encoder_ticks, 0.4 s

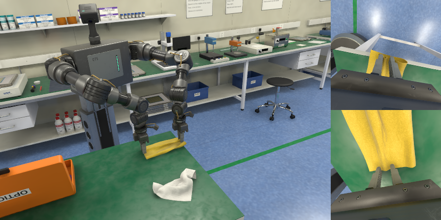R joints 86 1 -123 92 -57 -5 -67, 459 -44 15, 1 0 -100, 93 -38 0, 25. L joints 87 15 -125 82 -54 2 46, 547 172 15, 0 0 -100, 93 -38 0, 18. Torso joints 787. Base. Camera 1352 -677 777, -66 61 -43, 70 71 -6
3024,2059,652,3090,1397,1986,1281,25,3041,2217,620,2979,1439,2072,2576,18,787,0,0,2048

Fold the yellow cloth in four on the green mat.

3021,2053,654,3100,1392,1980,1295,40,3040,2229,621,3005,1440,2055,2585,41,787,0,0,2048
